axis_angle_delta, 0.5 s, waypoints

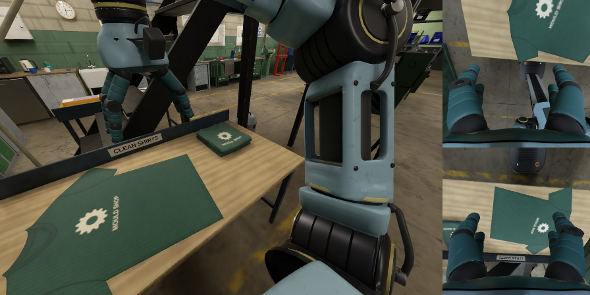R 386 -140 485, 0 0 -100, 0 100 0, 112, tips 19 -66 131, 19 66 131, -19 66 131, -19 -66 131. L 500 283 504, 0 0 -100, 0 -100 0, 112, tips 19 66 131, 19 -66 131, -19 -66 131, -19 66 131. Base. Head -43 35. Camera 115 -59 599, 60 -56 -58, -68 -73 0

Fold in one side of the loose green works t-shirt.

right position: 0.1 0.1 0.0
left position: 0.1 0.1 0.0; rotation: 0.92 0.19 -0.33 0.1
base: 3.4 10.7 -12.9
head: 0.1 0.1
